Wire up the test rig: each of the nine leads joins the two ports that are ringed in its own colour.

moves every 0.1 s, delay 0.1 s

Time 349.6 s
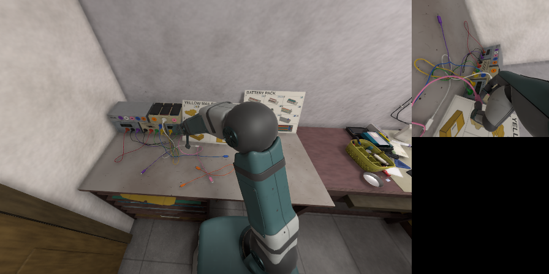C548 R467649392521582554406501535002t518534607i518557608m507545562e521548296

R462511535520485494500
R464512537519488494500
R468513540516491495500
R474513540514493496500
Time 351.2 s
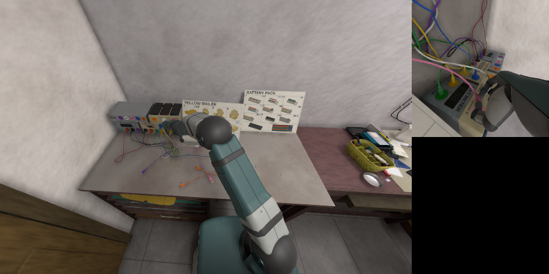C548 R446656421513553584401504513002t518534606i520557608m507545562e507571316

R503502509495503502500
R502501509497503501500i501491495
R501500507
R501499505
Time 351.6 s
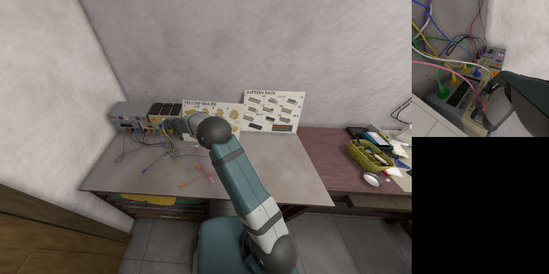C548 R447657424516558580401503517002t518534607i519557608m507545562e507573317

R500500503
R500500503
R500499502
R500498501
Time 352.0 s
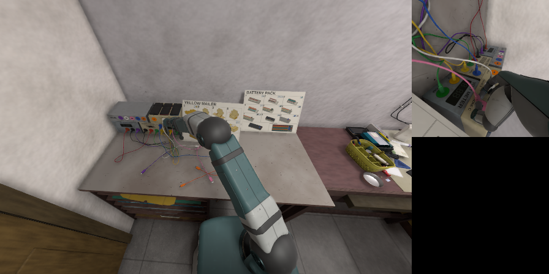C548 R447657425516558580402503517002t518534607i520557608m507545562e507574318

R500497500t501510495i501490494m500500501
R500497500t501512494i501488492
R500496500t501514493i502486491
R500496500t501516491i501485489
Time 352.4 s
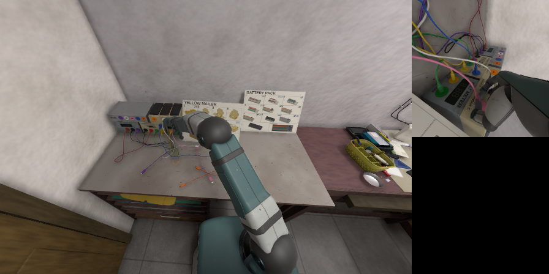C548 R447656425516558580402503517002t518534607i522556608m507545563e507574318

R499497500t502518490i500484489
R500496501t503519489i503483488
R500496503i503483488
R501497504
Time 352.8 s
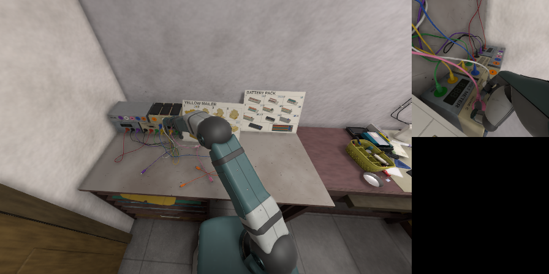C548 R447655425516558580402503517002t519534607i518556608m507545563e507573317

hold
hold
hold
hold
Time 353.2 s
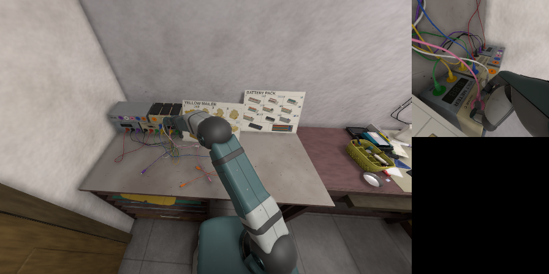C548 R447654426516558580402503517002t520534607i519556608m507545563e507574318

hold
hold
hold
hold
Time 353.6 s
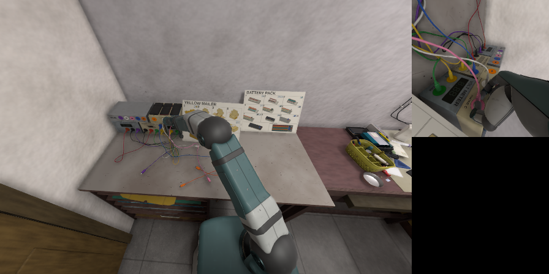C548 R447654426516558580402503517002t520534607i519556608m507545563e507574318

hold
hold
R502501502
R503501503500501501500
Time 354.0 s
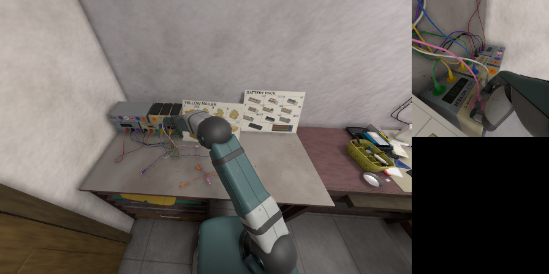C548 R447654426516558580402503517002t520534607i519556608m507545563e507574318

hold
R502500503
Rt499519489
hold
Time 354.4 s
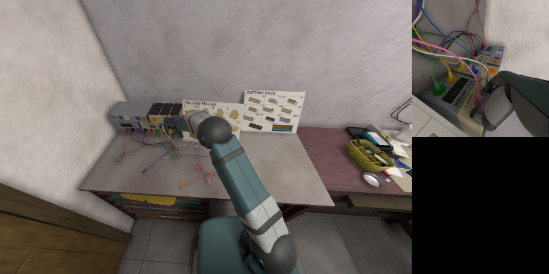C548 R447654427516558580402502518002t520534607i518557608m507545563e507574318

hold
hold
R503501503
R504501503
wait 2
R505500504499501500500
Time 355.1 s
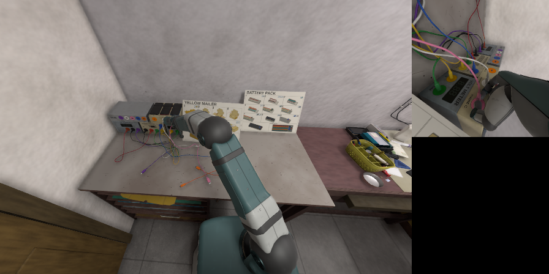C548 R448654427516558580402502518002t520534607i518557608m507545563e508574318

R506500504
hold
Rt500516490i505480486
hold
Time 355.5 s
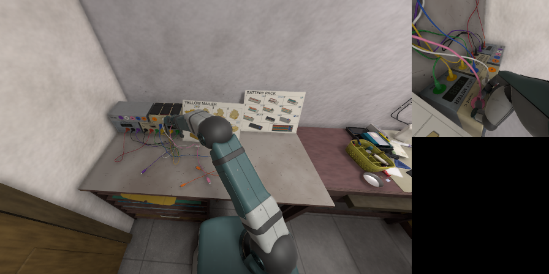C548 R448654427517558580402503518001t519536606i518559608m507545563e508574318

hold
R503501503
R503501504
hold
R503501504
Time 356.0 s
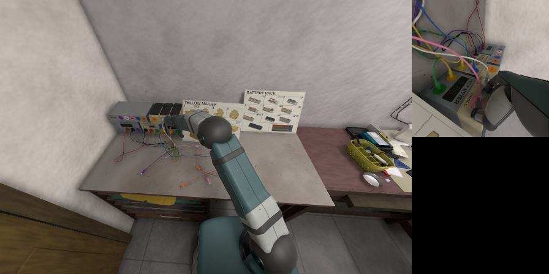C548 R448654427517558580402503518001t519535606i518559608m507545563e508574318

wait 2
R503501503t499508496i502489494
R503501502500500500500t500500501i500499500
R503501501t500498500i500502500
R503501499t500495502i499504500
R501498491498500501500t499494500i499506499m500499503
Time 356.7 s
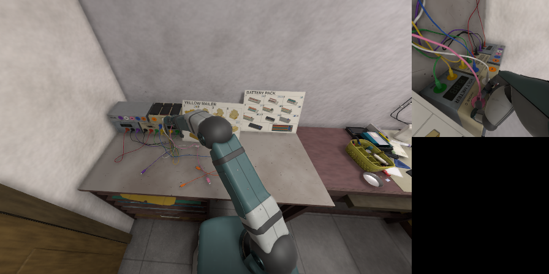C548 R448654427517558580402503518003t519534606i518561608m507545563e507574318

R500494483494502502500t500497500i500502500m500499505
R503491474486506506500t499488500i499512499m500500506
R509492470477512509500t498489500m500500506
R514495472472518510500m499500506
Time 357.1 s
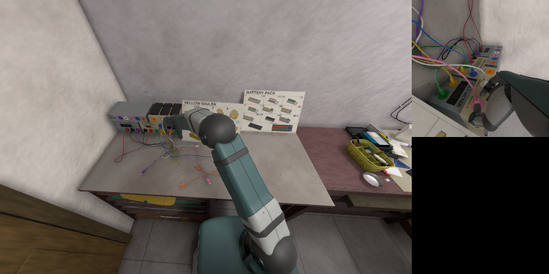C548 R449653421517566574402501522012t518528607i517566608m507544568e509569315

R517498477471521510500t499496500
R518501481472523509500
R519502483473525508500t500499500m500500501
R519504483474526506500
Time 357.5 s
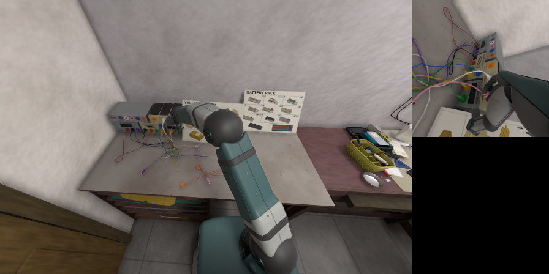C548 R456653408522592532414502551025t517519607i517575607m506544573e512563311

R519504484475527505500
R519505483476528504500m500500501
R519505482476529503500
R519506480477530501500
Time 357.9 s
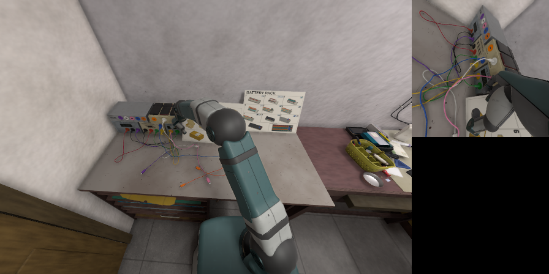C548 R463655399519598491439519577026t517519607i517575607m506544574e514563313

R519507479478530499500
R519508478479530497500
R518508478480531496500
R518508477480531494500
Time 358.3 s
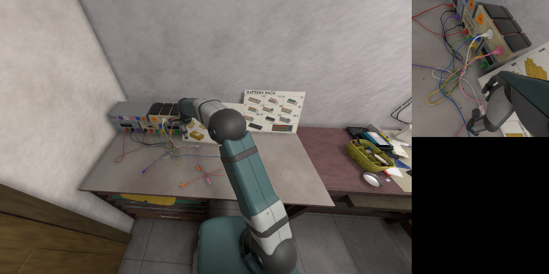C548 R470658389508589455475545586026t517519607i517575607m506544574e515565315

R518509476481531492500
R518510475482531490500
R518510474482531488500
R519511473483530487500
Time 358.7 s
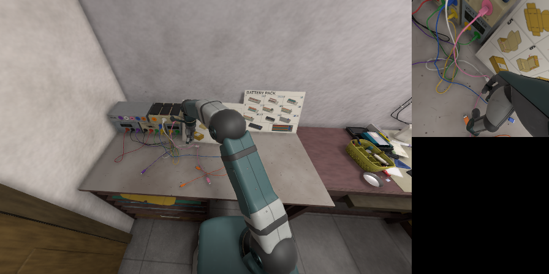C548 R476660379494576435513565575026t517519607i517575607m506544574e515567317

R519512473484530485500
R520513472486530483500
R520514472486529481500
R520515471487528480500
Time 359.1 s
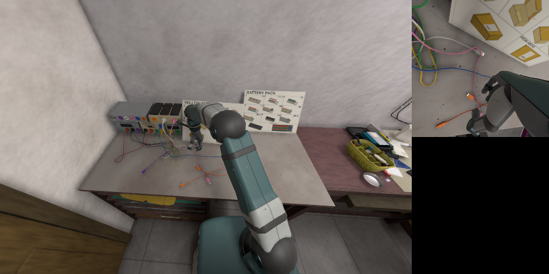C548 R485665367476562426558571541026t517519607i517575607m506544574e516570320

R519516471488527478500
R519516471489526477500
R520517471490525475500
R521518471490524473500
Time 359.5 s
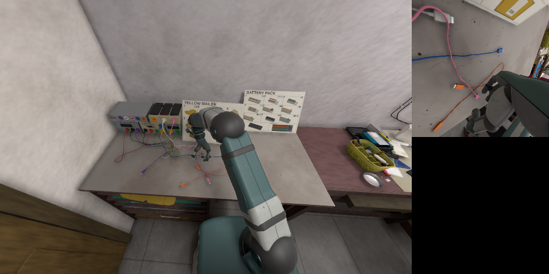C548 R493672355466559427586551502026t517519607i517575607m506544574e517573322

R521518471491522472500
R520518472492520472500
R519517474493517473500
R514514480494513478500
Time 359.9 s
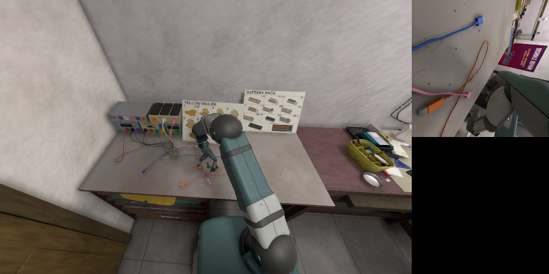C548 R502679344468563430594514469026t517519607i517575607m506544574e516578326

R509509487496508485500
R504504493498504493500
hold
R500500499500500500500
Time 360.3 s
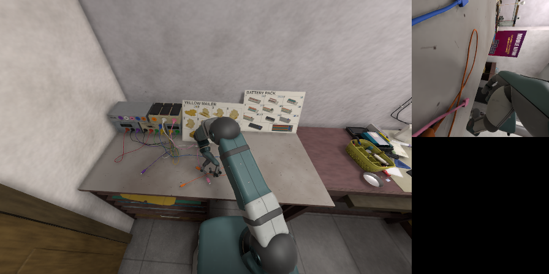C548 R506682339473566430591495459026t517519607i517575607m506544574e516582328

hold
R499501500
R495503497500498500500
R491506492500496500500
R489511489500495500500
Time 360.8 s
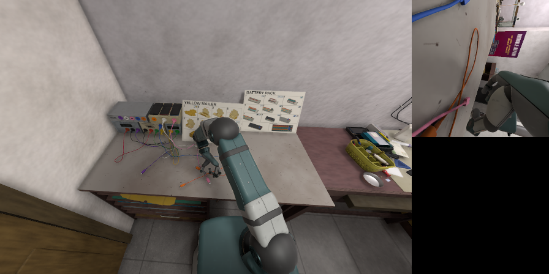C548 R504683338474566429592495461026t517519607i517575607m506544574e515583328

R490515490500496500500
R494517494500497500500
R498516498t500505500i500495501
R500511500
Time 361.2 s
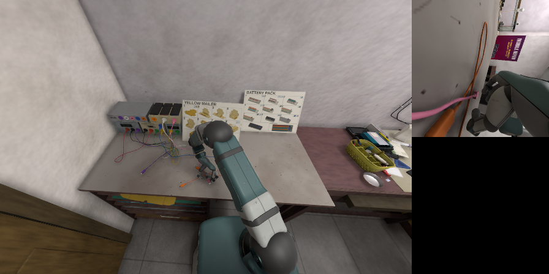C548 R501689334477565428594495466026t517519607i517575607m506544574e511586327

R501507500i500495500
hold
R501506500
hold
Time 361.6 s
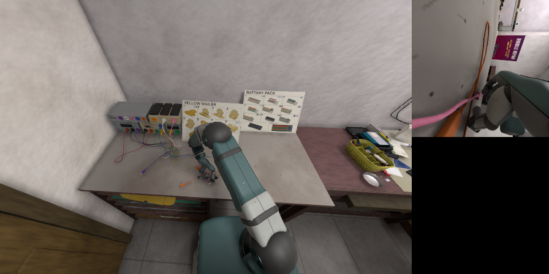C548 R501691334478566428594493465020t516523607i517573606m506544574e510588328

R501506499t500496500
hold
Rt500498499i500500501
R502505500t500505498i500496500m500500498
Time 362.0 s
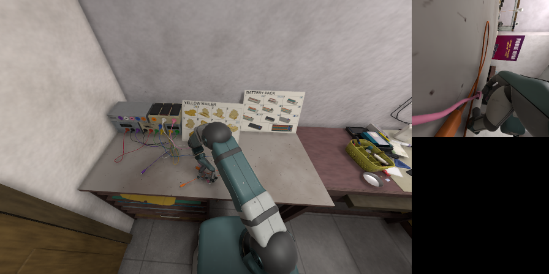C548 R500691334478566428594493466023t516520607i517574606m506544574e509587328

Rt501512497i502489498m500500497
R503505499t502518495i503482495m500500497
Rt502515495i503483495m500500497
Rt503514496i502489497m500500497
